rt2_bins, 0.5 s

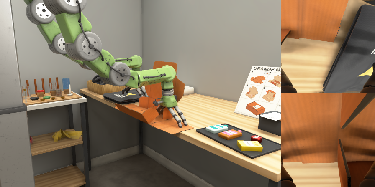R 594 -131 816, 10 0 -99, 1 100 1, 126, tips 18 -101 127, 18 103 128, -18 106 125, -18 -102 129. L 637 267 860, 10 19 -98, -24 96 16, 126, tips 19 101 127, 18 -103 128, -18 -102 129, -18 101 130. Base. Camera -162 -1004 1211, 54 82 -21, 83 -55 -1

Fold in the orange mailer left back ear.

0 128 128 128 128 128 128 0 128 128 128 128 128 128 128 125 133 128 129 130 106 99 134 127 130 89 0 128 128 128 128 128 128 128 128 128 128 128 128 128 128 128
